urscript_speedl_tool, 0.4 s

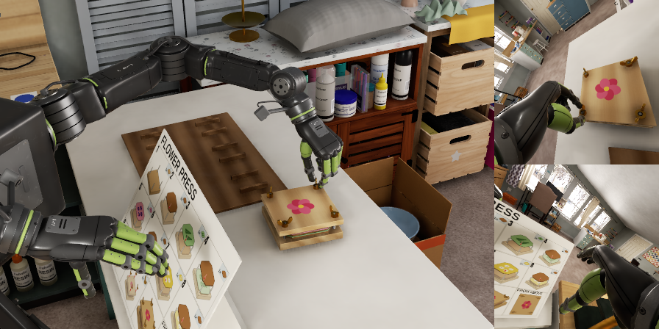R -193 603 667, 42 91 3, 90 -42 7, 96, tips 15 -12 123, 21 106 124, 4 107 125, -13 107 122, -28 105 102. L 128 797 1175, -1 100 0, -70 -1 72, 5, tips 15 -32 124, 21 -61 125, 7 -44 75, -10 -40 66, -22 -39 60. Base. Camera 870, -2 54 84, 100 4 0

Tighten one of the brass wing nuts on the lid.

speedl(in_tool([0.000, 0.000, 0.000, 0.00, 0.00, 0.00]), a=5) # right
rq_move(0) # right
set_thumb([0.000, 0.000, 0.000]) # right
set_index([0.000, 0.000, 0.000]) # right
set_middle([0.000, 0.000, 0.000]) # right
set_ring([0.000, 0.000, 0.000]) # right
set_little([0.000, 0.000, 0.000]) # right
speedl(in_tool([0.000, -0.001, 0.003, 0.02, 0.00, 0.33]), a=5) # left
rq_move(255) # left
set_thumb([0.000, -0.007, -0.002]) # left
set_index([0.000, 0.000, 0.000]) # left
set_middle([0.000, 0.000, 0.000]) # left
set_ring([0.000, 0.000, 0.000]) # left
set_little([0.000, 0.000, 0.000]) # left
set_base([0.000, 0.000, 0.000])
